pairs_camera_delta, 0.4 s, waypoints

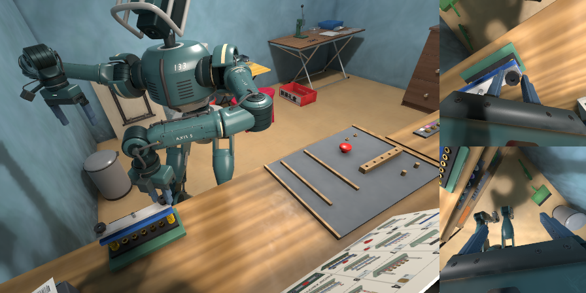R -475 -85 731, 13 79 60, -97 -3 24, 110. L -168 153 635, 12 79 61, 95 8 -30, 36. Base. Camera 623, -13 -79 -60

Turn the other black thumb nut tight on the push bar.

R: position x=+0 y=+0 z=+0 | L: position x=+0 y=+0 z=-1 rotation rx=-6.6 ry=-41.3 rz=-32.0 | base forward=+0 left=+0 turn_left=+0.0
